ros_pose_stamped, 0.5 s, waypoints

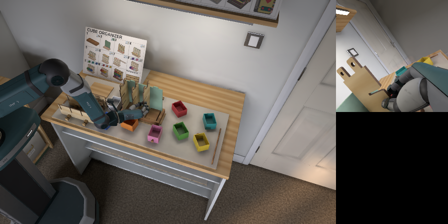R 485 511 164, 9 97 -21, 100 -9 1, 0, tips 16 39 124, 21 54 126, 5 54 126. Base. Camera 859 -259 1108, -19 62 -76, 94 33 3
pose: {position: {x: 0.4852, y: 0.5114, z: 0.1640}, orientation: {x: -0.571, y: -0.526, z: -0.467, w: 0.422}}
gripper: {position: 0.0002}
thumb: {thumb_x: 0.0157, thumb_y: 0.0388, thumb_z: 0.1242}
index: {index_x: 0.0212, index_y: 0.0539, index_z: 0.1259}
middle: {middle_x: 0.0047, middle_y: 0.0542, middle_z: 0.1255}
base: {forward: 0.0000, left: 0.0000, turn_left: 0.000}

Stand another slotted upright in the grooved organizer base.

pose: {position: {x: 0.4850, y: 0.5111, z: 0.1644}, orientation: {x: -0.570, y: -0.526, z: -0.467, w: 0.424}}
gripper: {position: 0.0000}
thumb: {thumb_x: 0.0173, thumb_y: 0.0508, thumb_z: 0.1202}
index: {index_x: 0.0204, index_y: 0.0454, index_z: 0.1228}
middle: {middle_x: 0.0047, middle_y: 0.0503, middle_z: 0.1236}
base: {forward: 0.0128, left: 0.0000, turn_left: 0.000}
